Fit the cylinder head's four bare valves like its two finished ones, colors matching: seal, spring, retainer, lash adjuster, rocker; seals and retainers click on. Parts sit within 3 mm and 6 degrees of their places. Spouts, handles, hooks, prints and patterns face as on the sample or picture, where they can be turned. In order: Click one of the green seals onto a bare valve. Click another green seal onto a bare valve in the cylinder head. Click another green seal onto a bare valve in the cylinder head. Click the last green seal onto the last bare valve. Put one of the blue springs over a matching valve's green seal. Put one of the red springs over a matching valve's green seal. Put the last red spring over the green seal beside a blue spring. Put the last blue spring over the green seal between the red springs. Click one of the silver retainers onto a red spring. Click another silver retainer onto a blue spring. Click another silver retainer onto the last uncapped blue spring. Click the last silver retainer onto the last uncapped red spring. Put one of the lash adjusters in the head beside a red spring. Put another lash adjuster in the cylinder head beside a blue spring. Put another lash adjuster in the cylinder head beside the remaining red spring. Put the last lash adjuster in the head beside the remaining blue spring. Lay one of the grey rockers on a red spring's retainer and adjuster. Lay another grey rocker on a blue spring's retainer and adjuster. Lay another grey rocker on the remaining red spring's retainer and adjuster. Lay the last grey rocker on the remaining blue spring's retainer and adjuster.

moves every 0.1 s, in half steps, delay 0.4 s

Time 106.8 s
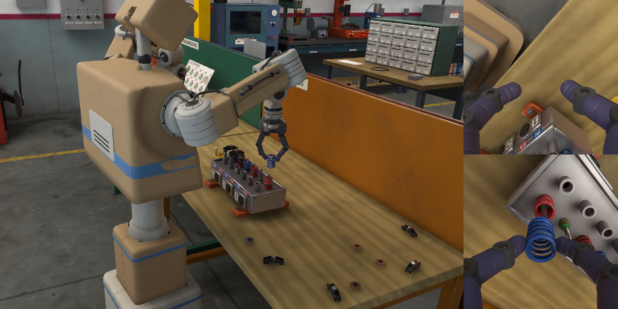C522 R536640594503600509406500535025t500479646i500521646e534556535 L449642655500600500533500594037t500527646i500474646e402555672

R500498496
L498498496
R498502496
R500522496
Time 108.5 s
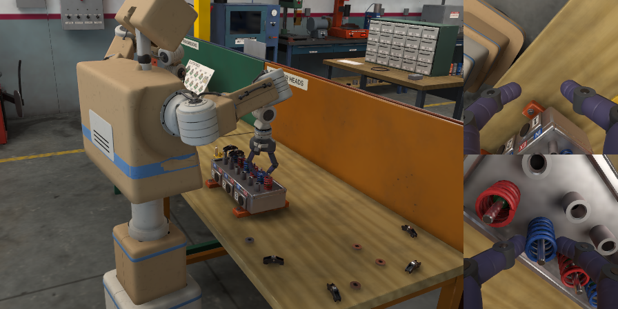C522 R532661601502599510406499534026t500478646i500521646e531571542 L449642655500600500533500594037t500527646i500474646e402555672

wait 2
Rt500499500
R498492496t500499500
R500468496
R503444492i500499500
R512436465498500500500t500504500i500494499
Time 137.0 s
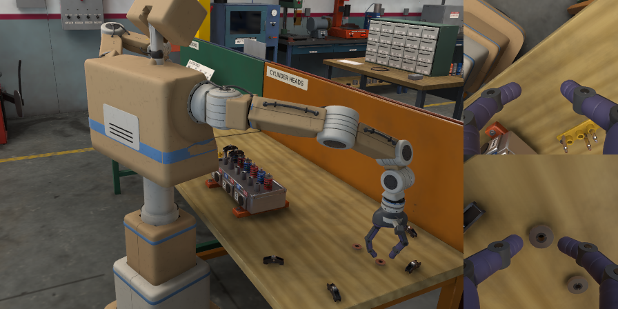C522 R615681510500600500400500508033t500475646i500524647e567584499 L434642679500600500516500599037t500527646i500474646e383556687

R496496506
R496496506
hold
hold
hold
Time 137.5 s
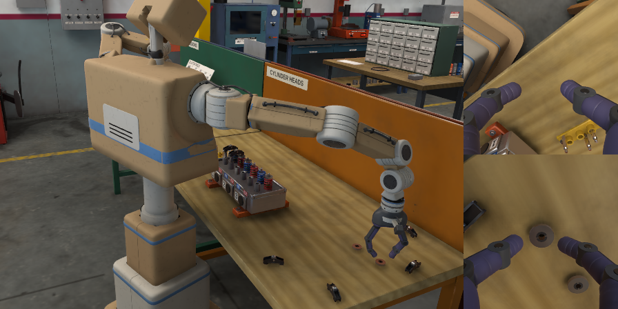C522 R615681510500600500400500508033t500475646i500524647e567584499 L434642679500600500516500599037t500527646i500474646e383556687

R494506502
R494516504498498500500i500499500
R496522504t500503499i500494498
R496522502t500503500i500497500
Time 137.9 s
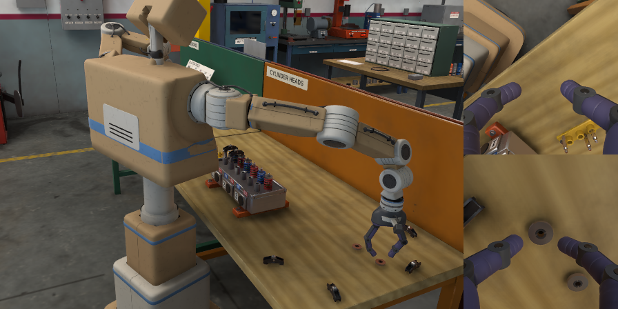C522 R615681511500600500400500508033t500475646i500524647e567584499 L434642679500600500516500599037t500527646i500474646e383556687

R496512500t500504499i500493498
Rt500501501i500501501
Rt500503499i500494498
Rt500503501i500497501
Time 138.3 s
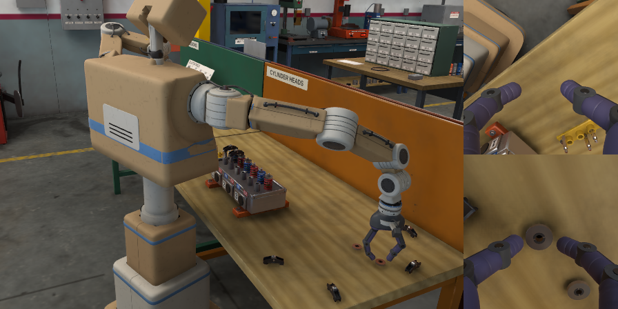C522 R614686512500600500400500507027t500477645i500521646e568587501 L434642679500600500516500599037t500527646i500474646e383556687

Rt500504501
Rt500503501i500498501
Rt500501499i500497499
Rt500504498i500494498
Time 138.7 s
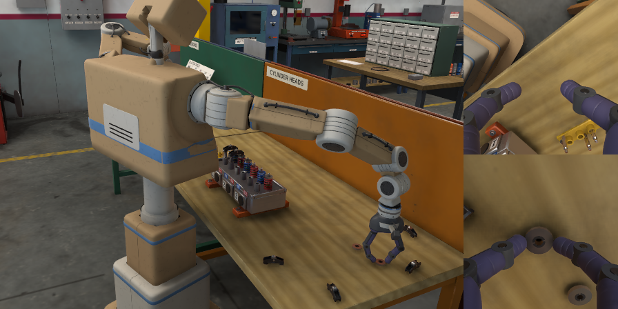C522 R614687511500600500400500507021t500480645i500517645e568587501 L434642679500600500516500599037t500527646i500474646e383556687

hold
Rt500507498i500491497
Ri500491497
Rt500505499i500491497
R496494502t500506498i500490496
R489478511t500507498i500488496
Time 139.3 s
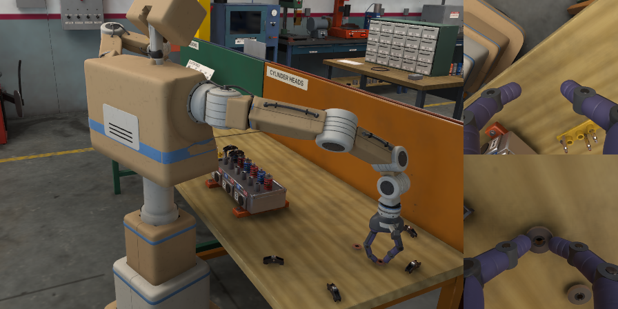C522 R614686511500600500400500507013t500484645i500514645e568587501 L433642679500600500516500599037t500527646i500474646e383556687

R476460522t500508497i500488495
R455450543t500509496i500486494
R436446564t500510496i500485494
R429448571t500511495i500484493
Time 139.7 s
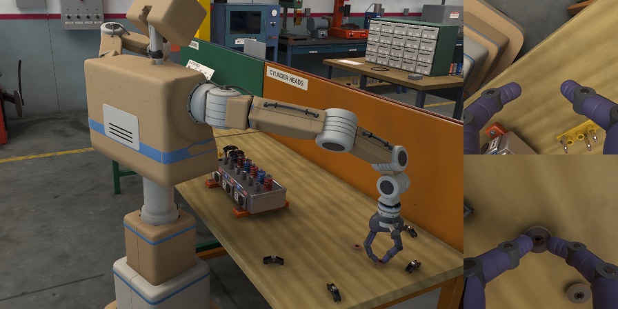C522 R613685512500600500400500507012t500484645i500513645e567586500 L434642679500600500516500599037t500527646i500474646e383556687

R427450575
R427454573
R427456575
R427456575e512478531
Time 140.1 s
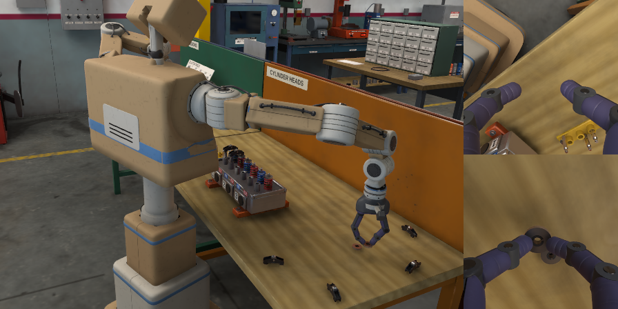C522 R602674525501600500400501507012t500484645i500513646e565580493 L433642679500600500516500599037t500527646i500474646e383556687

R425456575e513468543
R425458577e514462555
R425460577e512454567
R425460575e507452573
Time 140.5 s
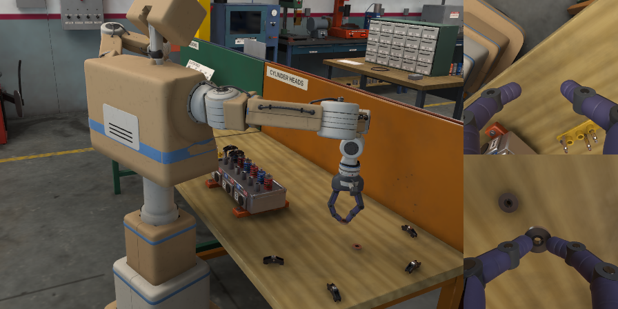C522 R587665540501600499400501507012t500484645i500513646e566577496 L434642679500600500516500599037t500527646i500474646e384555687

R425460575
R425462575e501462580
R423462577e494458588 L498498498
R425464577e488460587
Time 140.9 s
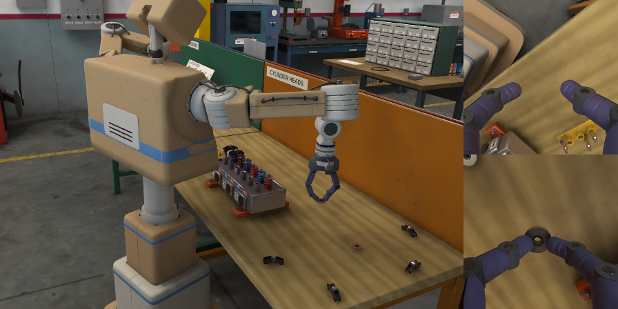C522 R572657557501600499400501507012t500484645i500513646e568567508 L433642679500600500516500599037t500527646i500474646e383556687

R427468575e482470589
R425470577e476476591
R423476577e470482592
R423482579e464488594
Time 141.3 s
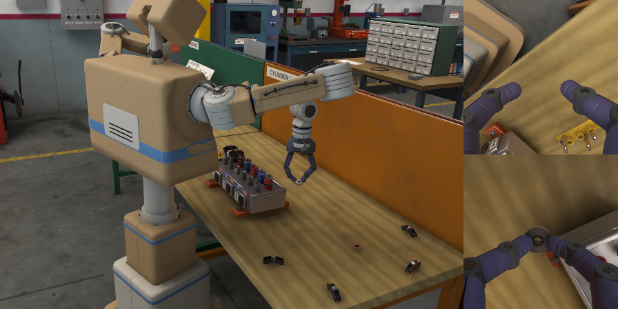C522 R556649574501600499400501507012t500484645i500513646e567559526 L433642679500600500516500599037t500527646i500474646e383556687

R429492573502500502500e462496586
R442512556
R461526538
R481520517
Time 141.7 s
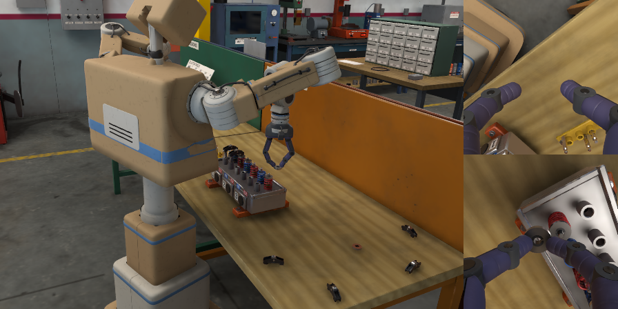C522 R540645591501600499400501507012t500484645i500513646e560554547 L433642679500600500516500599037t500527646i500474646e383556687

hold
R500498496
hold
hold
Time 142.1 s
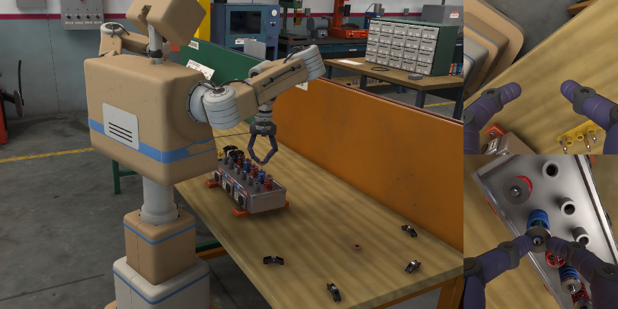C522 R530648601500600499400500507012t500484645i500513646e555557559 L433642679500600500516500599037t500527646i500474646e383556687

hold
R500498496
R503498492
R503498492
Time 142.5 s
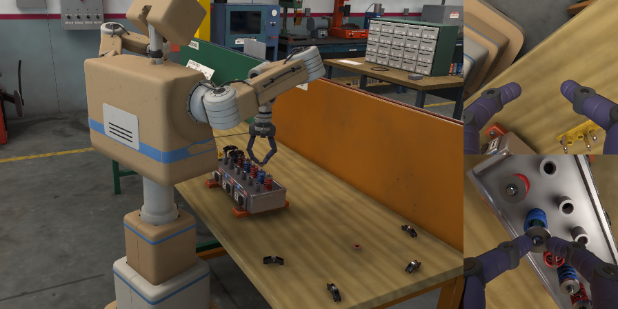C522 R530648601500600500400500507012t500484645i500513646e555557558 L433642679500600500516500599037t500527646i500474646e383556687

R502498494
hold
hold
R498510498500500498500
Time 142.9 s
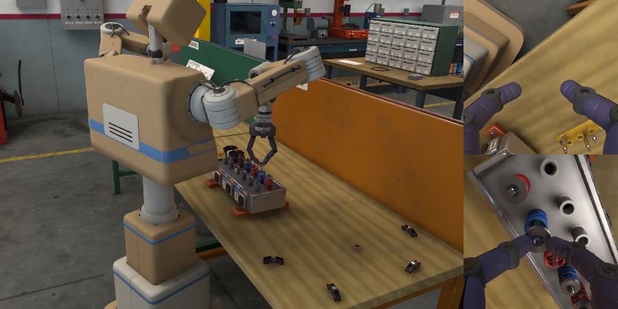C522 R531649600500600500400500507012t500484645i500513646e556557558 L433642679500600500516500599037t500527646i500474646e383556687

R498518500500500496500
R500514500
hold
hold
hold
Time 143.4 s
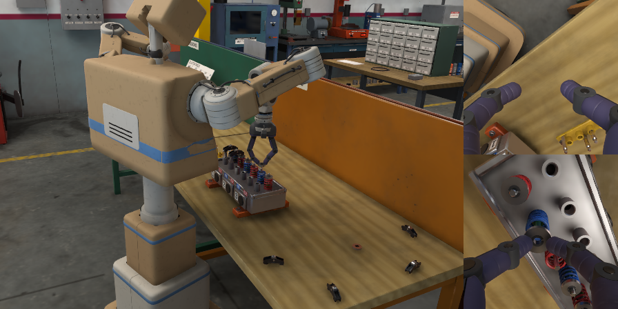C522 R531650600501600500400501507012t500484645i500513646e555558559 L433642679500600500516500599037t500527646i500474646e383556687

R498510496t500518492i500474486
R498522496t500527485i500462475
R500524496t500528484i500461473
R500520496
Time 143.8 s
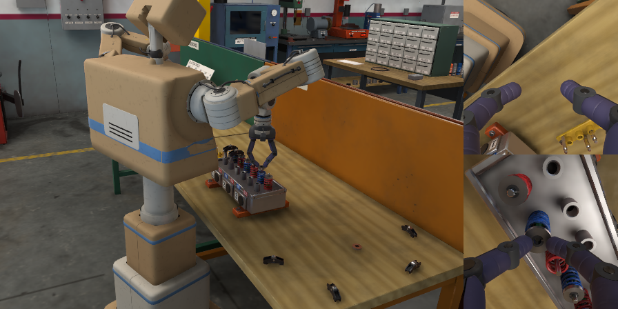C522 R531652601502600500400502507012t500484645i500513646e555559560 L433642679500600500516500599037t500527646i500474646e383556687

R500518496
R500526496
hold
R500522496498500502500
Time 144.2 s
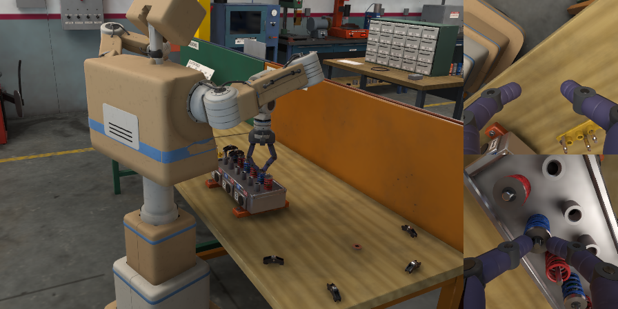C522 R531655601502600500400502507012t500484645i500513645e556562560 L433642679500600500516500599037t500527646i500474646e383556687

R502508498
R502496496
R500494496
R500494496
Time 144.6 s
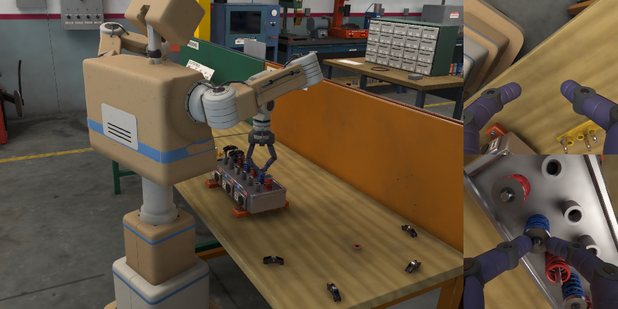C522 R531656601502600500400502507012t500483645i500512645e556562561 L433642679500600500516500599037t500527646i500474646e384556687

hold
hold
R498498496
R498498496500500500500
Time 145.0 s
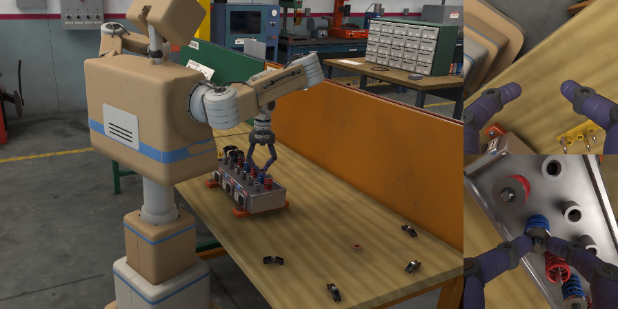C522 R531656601501600499400501507012t500484645i500512645e556562560 L433642679500600500516500599037t500527646i500474646e384556687

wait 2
Ri500462474
Rt500523488i500468480
Rt500510496i500487494
Rt500497501i500505501
Rt500494501i500510501
Rt500493502i500512502
Rt500493501i500508501
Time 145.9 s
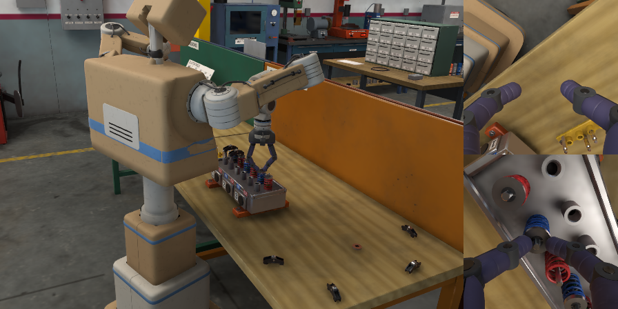C522 R531656601501600499400501507012t500484645i500512645e556562560 L433642679500600500516500599037t500527646i500474646e383556687

Rt500495501
R502496498
R507474492t500501500i500499500
R513450485t500499500i500502500
R537452462
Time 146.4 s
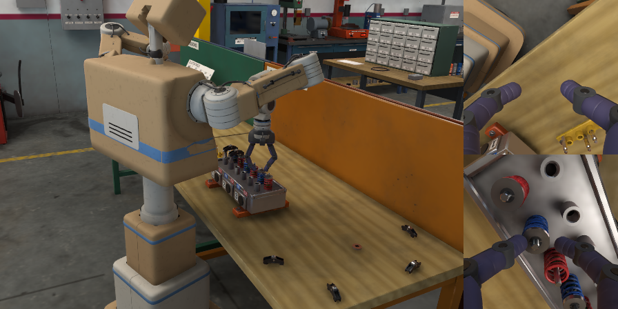C522 R531656601501600499400501507029t500477646i500522647e556562560 L433642679500600500516500599037t500527646i500474646e383556687

R562468436e527466426
R577488421e530474412
R580502417e532494408
R578514419e530514412
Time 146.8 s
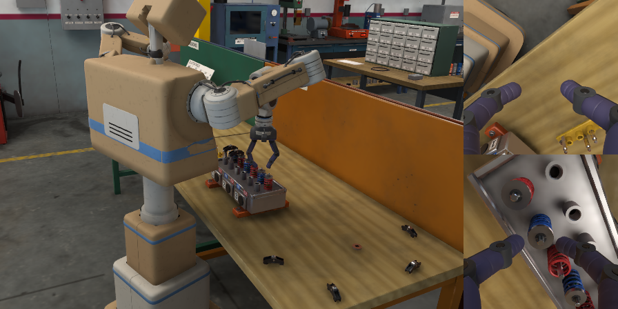C522 R533649599501600499400501507030t500476646i500523647e558557554 L433642679500600500516500599037t500527646i500474646e383556687

R575520421
R577524421
R575526421500502500500
R575532421
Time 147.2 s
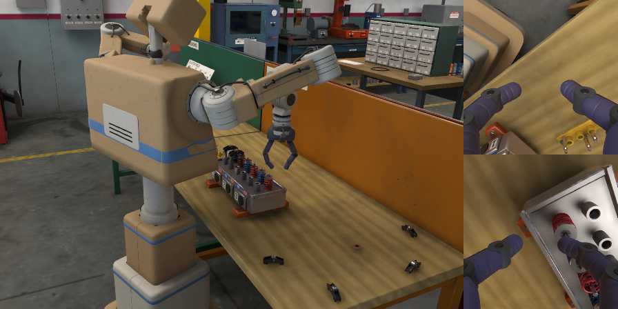C522 R549648582501600500400501507033t500475646i500524647e565555534 L433642679500600500516500599037t500527646i500474646e383556687

R575536421
R573538425
R571540427
R571546427
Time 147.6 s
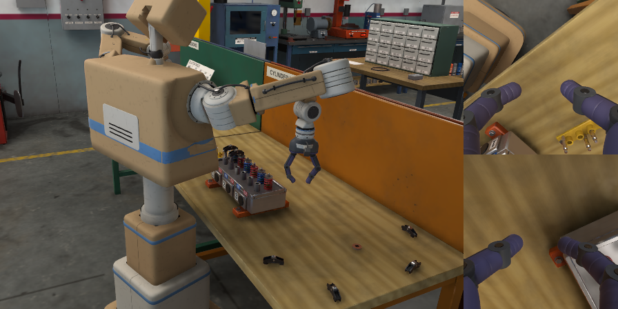C522 R566654566500600500400500508033t500475646i500524647e568562515 L433642679500600500516500599037t500527646i500474646e383556687

R571548429e498544466
R569552430e498550470
R565554432
R558554440
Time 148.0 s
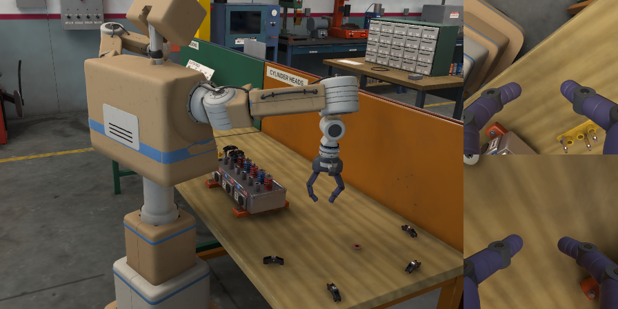C522 R582663550499600500400499508033t500475646i500524647e568569503 L433642679500600500516500599037t500527646i500474646e383556687

R549550451500500498500e504534506 Le504498502
R528532470
R509510489
hold
